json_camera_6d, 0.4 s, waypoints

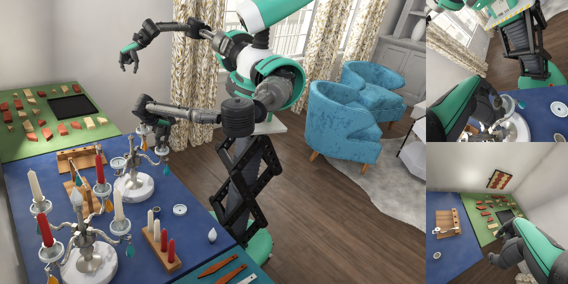R -389 -336 1378, -10 87 48, -95 -22 20, 24, tips 15 20 124, 15 74 125, 6 44 74, -10 41 66, -22 40 59. L -197 5 1150, -13 84 53, -42 44 -79, 13, tips 16 -27 124, 15 -65 126, 7 -45 63, -10 -42 56, -22 -41 51. Base. Camera 891, 9 -85 -52
{"right": {"position": [-0.389, -0.336, 1.378], "rotation": [-0.282, 0.437, -0.854, -0.954, -0.222, 0.202], "gripper": 0.024, "thumb": [0.015, 0.020, 0.124], "index": [0.015, 0.074, 0.125], "middle": [0.006, 0.044, 0.074], "ring": [-0.010, 0.041, 0.066], "little": [-0.022, 0.040, 0.059]}, "left": {"position": [-0.197, 0.005, 1.150], "rotation": [0.895, 0.332, -0.297, -0.425, 0.436, -0.793], "gripper": 0.013, "thumb": [0.016, -0.027, 0.124], "index": [0.015, -0.065, 0.126], "middle": [0.007, -0.045, 0.063], "ring": [-0.010, -0.042, 0.056], "little": [-0.022, -0.041, 0.051]}, "base": [0.000, 0.000, 0.000]}

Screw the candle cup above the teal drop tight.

{"right": {"position": [-0.388, -0.335, 1.379], "rotation": [-0.283, 0.437, -0.854, -0.954, -0.221, 0.203], "gripper": 0.024, "thumb": [0.015, 0.020, 0.124], "index": [0.015, 0.074, 0.125], "middle": [0.006, 0.044, 0.073], "ring": [-0.010, 0.041, 0.066], "little": [-0.021, 0.040, 0.059]}, "left": {"position": [-0.196, 0.006, 1.150], "rotation": [0.266, 0.545, -0.795, -0.954, 0.028, -0.300], "gripper": 0.000, "thumb": [0.017, -0.046, 0.118], "index": [0.019, -0.045, 0.119], "middle": [0.007, -0.045, 0.063], "ring": [-0.011, -0.042, 0.056], "little": [-0.021, -0.041, 0.052]}, "base": [0.000, 0.000, 0.000]}
